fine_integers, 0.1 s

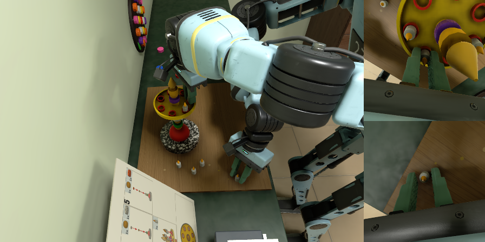R 401 128 854, 24 24 -94, 70 -71 0, 22. L 532 -33 1019, 1 0 -100, 50 -87 0, 13. Base. Camera 498 485 1535, 8 -64 -77, -100 -3 -8
40149,12849,85399,-27472,-11240,-4865,2199,53236,-3348,101884,-30353,-8068,-112,1272,0,0,0

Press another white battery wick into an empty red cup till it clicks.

40279,12896,85445,-27471,-11235,-4849,0,53311,-3278,102251,-30323,-8055,-18,0,2,-24,0
